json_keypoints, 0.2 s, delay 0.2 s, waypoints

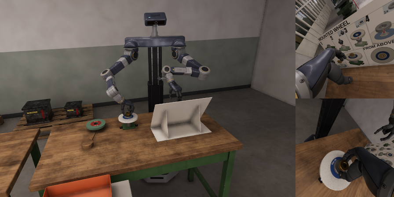R 481 -216 122, 1 0 -100, -64 77 0, 40, tips 15 19 124, 24 74 125, 6 74 125, -10 40 65, -22 39 59. L 404 151 201, 0 0 -100, -76 -65 0, 66, tips 15 -6 124, 24 -87 125, 6 -87 125, -9 -40 66, -21 -39 59. Base. Camera 1797 12 782, -92 -5 -38, -4 100 -3
{"right": {"points": [479.9, -216.3, 242.3, 499.6, -239.2, 122.3, 461.6, -193.3, 122.2], "thumb": [14.7, 19.2, 124.1], "index": [23.9, 73.9, 125.0], "middle": [5.9, 73.7, 125.4], "ring": [-9.8, 39.7, 65.3], "little": [-21.8, 39.1, 58.9]}, "left": {"points": [404.1, 150.4, 321.4, 371.3, 123.1, 201.4, 436.5, 178.6, 201.5], "thumb": [14.6, -6.5, 124.4], "index": [23.6, -87.3, 125.2], "middle": [6.2, -86.9, 125.3], "ring": [-9.4, -40.0, 65.7], "little": [-21.2, -38.9, 59.2]}, "base": [0.0, 0.0, 0.000]}

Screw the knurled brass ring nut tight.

{"right": {"points": [479.6, -216.0, 242.7, 505.0, -221.5, 122.8, 455.3, -209.6, 122.6], "thumb": [15.3, 26.8, 123.2], "index": [23.0, 70.2, 124.6], "middle": [5.8, 68.6, 124.1], "ring": [-9.8, 40.1, 65.4], "little": [-21.6, 39.1, 59.0]}, "left": {"points": [403.5, 151.8, 321.9, 370.0, 123.4, 202.2, 435.6, 178.8, 201.5], "thumb": [14.7, -6.3, 124.4], "index": [23.6, -87.5, 125.2], "middle": [6.2, -87.1, 125.3], "ring": [-9.4, -40.2, 65.8], "little": [-20.8, -38.9, 58.6]}, "base": [0.5, -0.5, 0.001]}
